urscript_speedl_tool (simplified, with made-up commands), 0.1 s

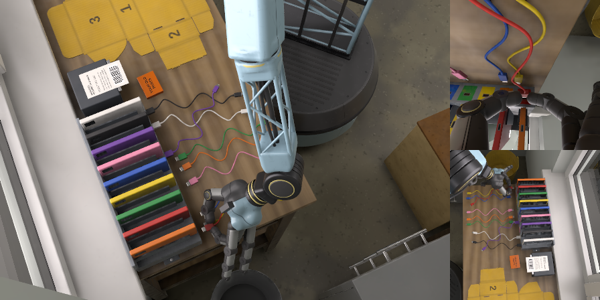R -30 1275 255, -58 78 -25, 41 2 -91, 8, tips 0 -17 158, 30 126 156, 0 14 161, -30 126 156. Camera 2052, 0 94 34, 100 0 0

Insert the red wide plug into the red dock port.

speedl(in_tool([-0.009, -0.001, 0.003, 0.00, 0.00, 0.00]), a=5)
rq_move(255)
set_thumb([0.000, 0.000, 0.000])
set_index([0.000, 0.000, 0.000])
set_middle([0.000, 0.000, 0.000])
set_ring([0.000, 0.000, 0.000])
